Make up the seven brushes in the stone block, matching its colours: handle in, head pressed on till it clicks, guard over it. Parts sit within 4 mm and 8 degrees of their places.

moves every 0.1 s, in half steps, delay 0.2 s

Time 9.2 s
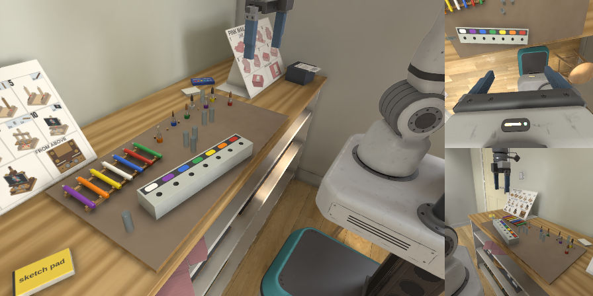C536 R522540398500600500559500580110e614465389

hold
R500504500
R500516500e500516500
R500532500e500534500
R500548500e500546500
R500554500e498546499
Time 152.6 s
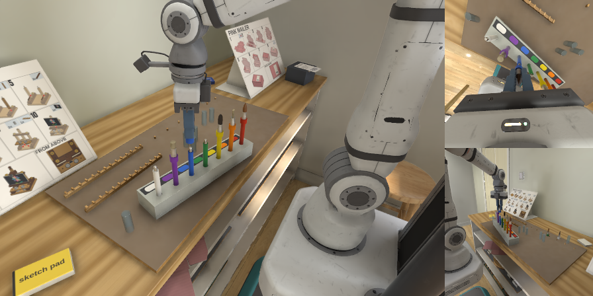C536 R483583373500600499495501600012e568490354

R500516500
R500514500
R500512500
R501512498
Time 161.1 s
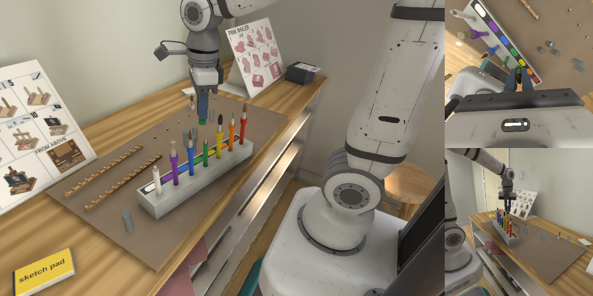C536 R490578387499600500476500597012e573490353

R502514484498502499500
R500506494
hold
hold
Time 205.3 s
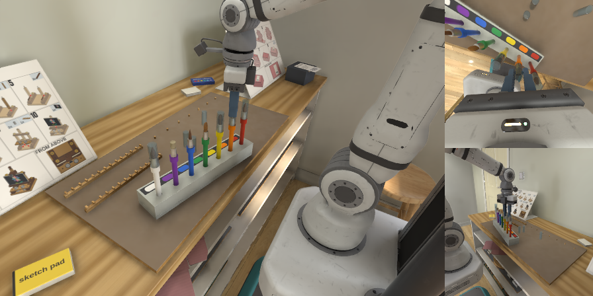C536 R509581400500600500512500599023e580491347

hold
hold
hold
R500470500
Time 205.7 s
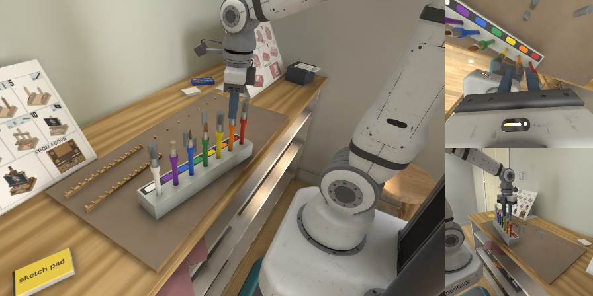C536 R509581400500600500512500599029e579491348

R499440504
R492426523
R481442545
R469480572
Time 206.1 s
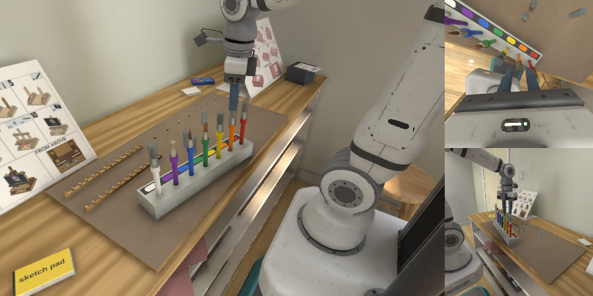C536 R508571401500600500512500599029e581491346

R462516589
R458546596
R459560594
R462566591
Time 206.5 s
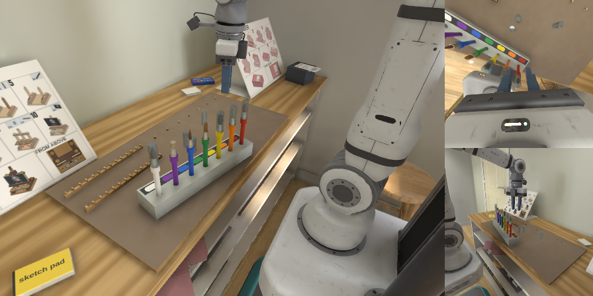C536 R501572417500600500512500599029e568491356

R462568591
R462570589
R463572587
R466574584
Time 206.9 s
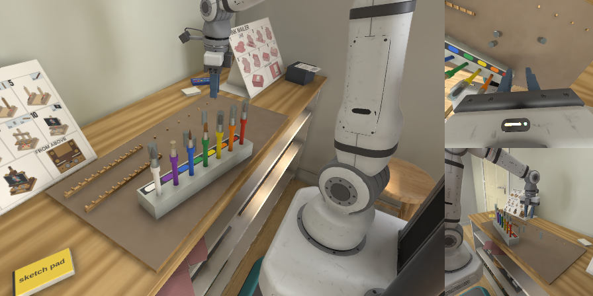C536 R494586435500600499512500599029e554494372

R468574578
R475564557
R484550533
R494526513
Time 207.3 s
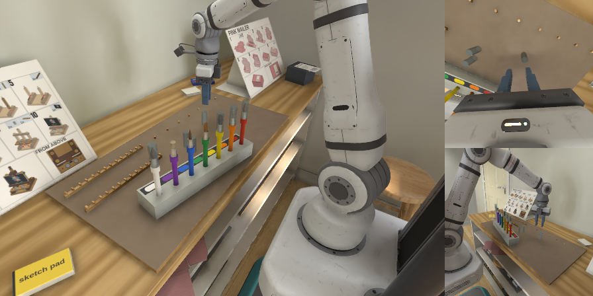C536 R488600450500600499512501599029e543501387

R499510504
hold
hold
hold
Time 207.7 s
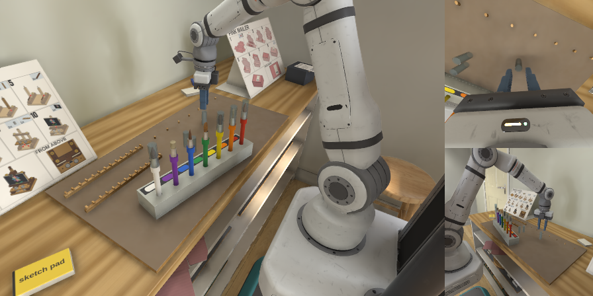C536 R487603452500600500512500599029e541503389

R500518500
R500536500
R500548500
R500544500
R500530500
